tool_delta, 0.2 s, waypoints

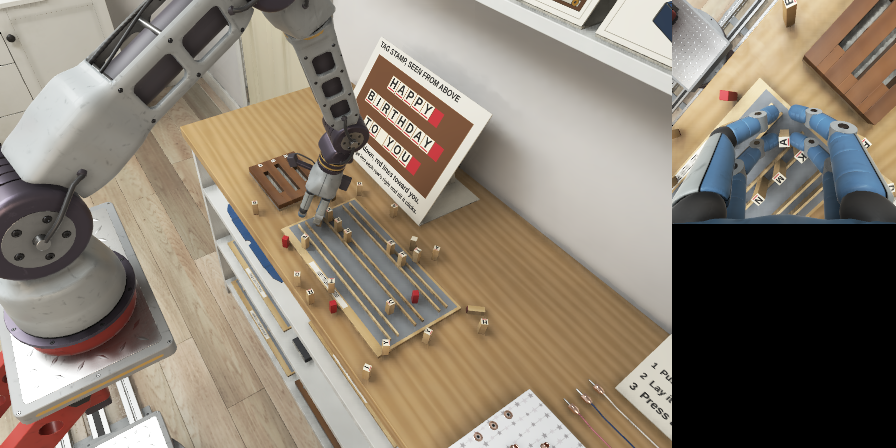R -45 785 808, -28 96 6, 23 1 97, 10, tips 18 -13 146, 18 13 147, -18 14 147, -18 -14 147. Base. Camera 834, 1 72 70, 100 -1 0

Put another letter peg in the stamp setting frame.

R504500488500500500491t500505500i500495500m500498500r500502500
